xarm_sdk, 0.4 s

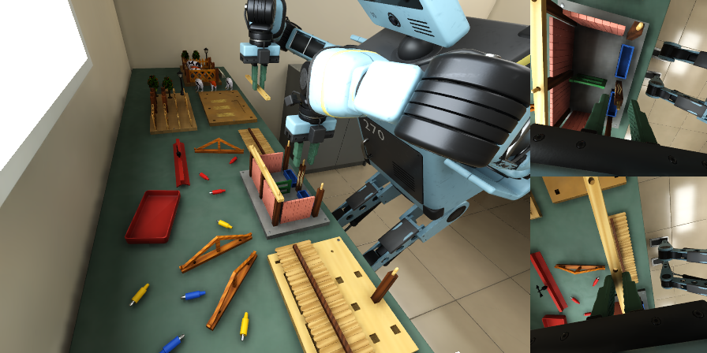R 405 -297 1016, 0 0 -100, -100 0 0, 13. L 370 4 919, 0 0 -100, -100 0 0, 30. Base. Camera 664 473 1281, -29 -73 -62, -94 32 7
right.set_servo_cartesian([404.7, -297.1, 1015.6, 179.8, 0.1, -89.9])
right.set_gripper_position(101)
left.set_servo_cartesian([370.2, 4.2, 919.1, 179.8, 0.1, -89.8])
left.set_gripper_position(234)
base.move(0.0, 0.0, 0.0)

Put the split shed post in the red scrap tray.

right.set_servo_cartesian([404.6, -296.9, 1015.8, 179.8, 0.1, -89.9])
right.set_gripper_position(72)
left.set_servo_cartesian([370.1, 5.1, 901.7, 179.9, -0.1, -89.8])
base.move(-0.2, 0.2, 0.0)
